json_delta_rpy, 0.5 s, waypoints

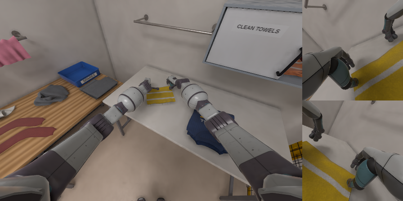R 971 -188 43, 34 9 -94, 91 24 35, 43, tips 22 26 153, 30 90 154, 5 90 154. L 939 32 46, 35 2 -94, -93 -5 -35, 43, tips 22 -26 153, 30 -90 154, 6 -90 154. Base. Head 0 48. Camera 119 0 758, 67 0 -74, 0 -100 0

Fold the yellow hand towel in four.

{"right": {"position": {"x": -29.1, "y": -3.6, "z": 86.4}, "rotation": {"roll": -0.7, "pitch": 2.9, "yaw": -0.3}, "thumb": {"thumb_x": 0.0, "thumb_y": -0.8, "thumb_z": 0.0}, "index": {"index_x": 0.0, "index_y": 1.4, "index_z": 0.0}, "middle": {"middle_x": 0.0, "middle_y": 1.1, "middle_z": 0.0}}, "left": {"position": {"x": -29.9, "y": -4.1, "z": 87.2}, "rotation": {"roll": -0.1, "pitch": 2.8, "yaw": -0.2}, "thumb": {"thumb_x": -0.1, "thumb_y": 0.5, "thumb_z": -0.1}, "index": {"index_x": -0.1, "index_y": -0.9, "index_z": 0.1}, "middle": {"middle_x": -0.2, "middle_y": -0.2, "middle_z": -0.6}}, "base": {"forward": 0.1, "left": 0.1, "turn_left": 0.0}, "head": {"pan": 0.0, "tilt": -0.1}}
